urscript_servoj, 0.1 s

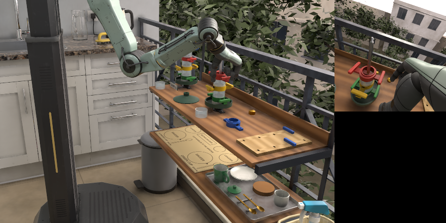R joints 34 21 102 36 -100 -21, 594 -173 182, -4 31 -95, 99 12 0, 44, tips 20 13 149, 19 100 150, 8 52 90, -14 49 80. Torso joints 669. Base. Camera 78 -1511 570, 19 91 -36, 98 -20 1
servoj([0.6018, 0.3696, 1.7873, 0.6316, -1.7511, -0.3659])
rq_move(158)
set_thumb([0.020, 0.013, 0.149])
set_index([0.019, 0.100, 0.150])
set_middle([0.008, 0.052, 0.090])
set_ring([-0.014, 0.049, 0.080])
set_torso([0.669])
set_base([0.000, 0.000, 0.0000])

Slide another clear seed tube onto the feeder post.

servoj([0.6757, 0.2829, 1.7634, 0.6912, -1.6904, -0.3623])
set_index([0.020, 0.099, 0.150])
set_middle([0.007, 0.052, 0.089])
set_base([0.000, 0.000, 0.0001])
